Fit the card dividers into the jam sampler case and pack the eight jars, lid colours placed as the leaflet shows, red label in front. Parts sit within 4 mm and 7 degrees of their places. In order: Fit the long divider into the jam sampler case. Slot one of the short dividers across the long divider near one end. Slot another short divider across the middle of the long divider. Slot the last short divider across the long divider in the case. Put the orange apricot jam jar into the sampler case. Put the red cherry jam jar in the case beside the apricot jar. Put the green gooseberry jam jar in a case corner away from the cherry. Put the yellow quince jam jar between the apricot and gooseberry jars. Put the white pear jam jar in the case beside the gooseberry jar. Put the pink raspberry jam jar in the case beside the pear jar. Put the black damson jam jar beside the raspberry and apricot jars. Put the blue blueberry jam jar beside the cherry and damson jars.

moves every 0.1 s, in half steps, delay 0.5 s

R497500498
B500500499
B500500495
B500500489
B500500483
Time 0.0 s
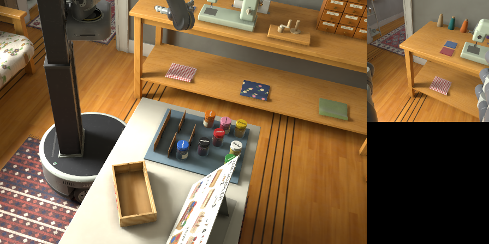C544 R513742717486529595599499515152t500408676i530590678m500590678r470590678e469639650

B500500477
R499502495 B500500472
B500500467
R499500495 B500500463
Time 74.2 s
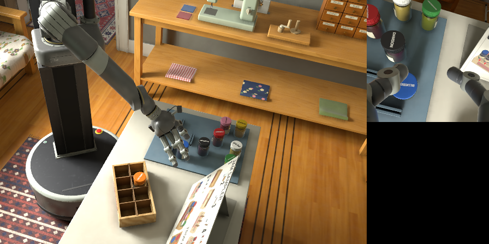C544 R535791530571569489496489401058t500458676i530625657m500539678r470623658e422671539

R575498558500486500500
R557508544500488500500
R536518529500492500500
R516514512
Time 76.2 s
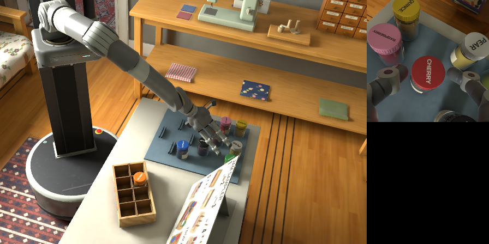C544 R569805558572569507519489402058t500458676i530625657m500539678r470623658e448690546

Rt500505500m500495500
Rt500505500m500495500
Rt500501500m500499500
Rt500505499i500498502m500491498r500500499
Rt500510497i500494505m500483495r500496503
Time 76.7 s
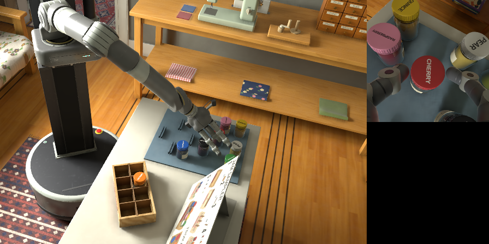C544 R569805558572569507519489402051t500461676i530625657m500536678r470623658e448690546

R500498500t500515496i500493506m500477493r500493506
R500480500i500493506r500493506
R500456500t500515496i500492506m500478493r500494504
R498430499i500492506r500495504
R495412497i500492506r500495503
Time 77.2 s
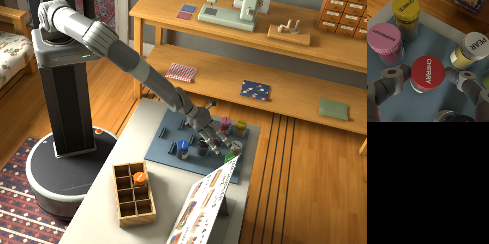C544 R569805558572569507519489402045t500464676i530623659m500533678r470620662e448690546

R481410489500504500500i500492505r500494504
R461420479500508500500
R438452464500514500500t500516496i500498501r500496503
R420486454502518501500i500496502r500498501
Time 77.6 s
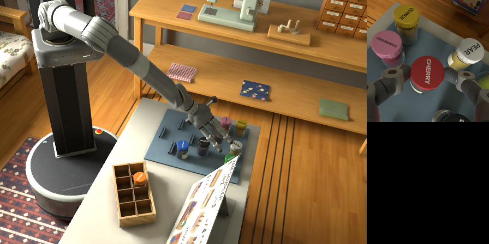C544 R569796558572569507519489402044t500464676i530613666m500532678r470611668e446682548

R412504449502518501500i500495503r500500499
R412504449500518500500r500503498
R411504450500520500500
R413506451500520500500
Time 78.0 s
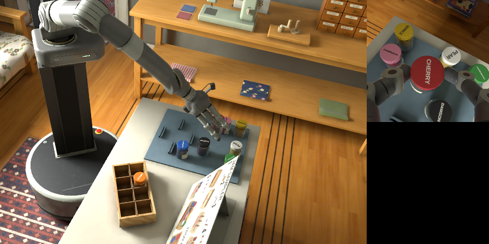C544 R560780553572569502513489401044t500464676i530605671m500532678r470605672e438666550

R414506450500520500500
R412506449500520500500
R411506450500520500500e444480496
R413506451500520500500e444480499
